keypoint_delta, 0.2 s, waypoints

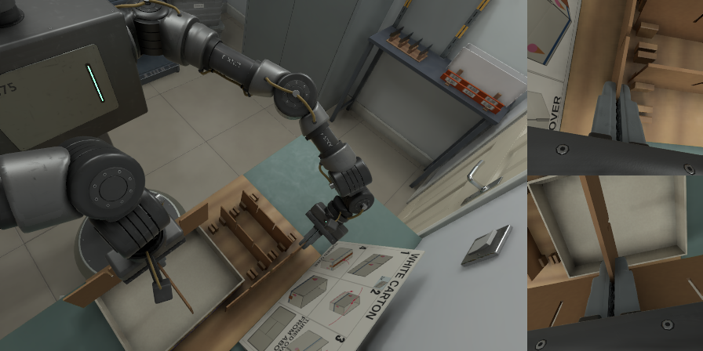R -115 570 147, 1 100 0, -73 0 -68, 2. L 244 771 273, -46 80 -38, -63 0 77, 2. Base. Camera 852, 13 83 54, 99 -16 0

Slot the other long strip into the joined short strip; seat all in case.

R500500500503500503496500497 L499483500498501503503500496 B500500500
